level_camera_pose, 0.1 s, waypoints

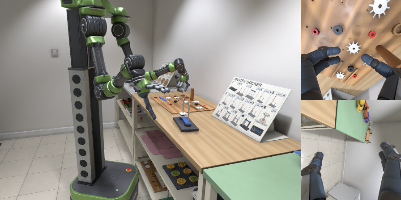R 40 255 872, 60 45 -66, 31 -89 -33, 126, tips 0 -75 146, 12 74 147, -12 74 147. L 268 386 1667, -2 100 -2, 71 2 70, 42, tips 0 30 130, 12 -29 131, -12 -29 131. Base. Camera 482, 0 26 96, 100 -1 0
R510564468560545434531411467126t500500500i500500500m500500500 L567596667498600498571502570042t500500500i500500500m500500500 B500500500

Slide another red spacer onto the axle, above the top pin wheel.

L573605683499600499568501573042t500499500
